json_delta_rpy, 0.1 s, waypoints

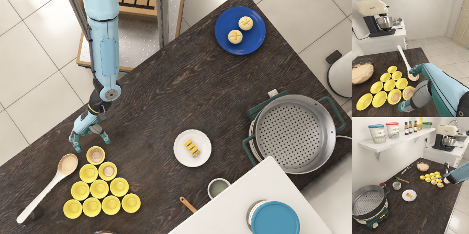R 832 92 175, 61 25 -75, 36 -93 -2, 84, tips 15 -2 125, 24 97 126, 6 97 125, -10 40 66, -21 39 60. Camera 859 407 1434, -12 -4 -99, -14 99 -2

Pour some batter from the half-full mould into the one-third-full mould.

{"arm": {"position": {"x": 7.3, "y": 1.5, "z": -61.0}, "rotation": {"roll": -1.1, "pitch": 2.3, "yaw": -1.8}, "grip": 0.90, "thumb": {"thumb_x": 0.2, "thumb_y": -0.8, "thumb_z": -0.4}, "index": {"index_x": 0.0, "index_y": 0.5, "index_z": 0.0}, "middle": {"middle_x": 0.0, "middle_y": -0.2, "middle_z": 0.0}, "ring": {"ring_x": -0.1, "ring_y": 0.2, "ring_z": 0.2}, "little": {"little_x": 0.2, "little_y": 0.0, "little_z": 0.3}}}
